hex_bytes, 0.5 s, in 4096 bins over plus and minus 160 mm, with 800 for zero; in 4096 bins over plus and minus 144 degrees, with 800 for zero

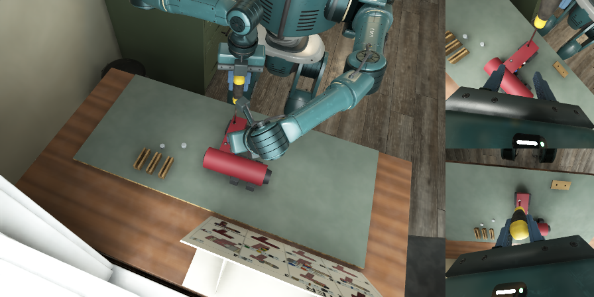R 63 611 583, 1 100 1, 100 -1 -6, 28. L 75 670 457, -17 79 59, 96 0 27, 60. Base. Camera 839, 3 85 53, 100 -3 0

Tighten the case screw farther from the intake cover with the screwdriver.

8047F28488007FC942D4A800800800800800800756800800800
